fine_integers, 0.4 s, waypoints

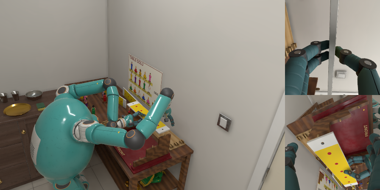R 438 -371 1164, 9 20 -98, -94 35 -1, 126, tips 0 -75 145, 12 75 146, -12 74 146. L 461 -154 1092, 100 0 1, -1 0 100, 2, tips 0 10 144, 12 -10 146, -12 -10 146. Base. Camera -266 -1212 1907, 50 74 -45, 84 -53 5
43802,-37145,116378,-16854,24217,1725,12610,0,-7517,14530,1152,7459,14639,-1151,7432,14646,46070,-15426,109241,12006,12056,12103,241,0,972,14439,1151,-986,14612,-1152,-973,14594,0,0,0

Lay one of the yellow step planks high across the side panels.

43771,-37103,116416,-16853,24215,1718,12610,0,-7595,14482,1151,7449,14647,-1152,7422,14653,47153,-15466,108555,12240,12268,11969,0,0,-1640,12840,1152,1328,13366,-1151,1404,13233,3,-3,0
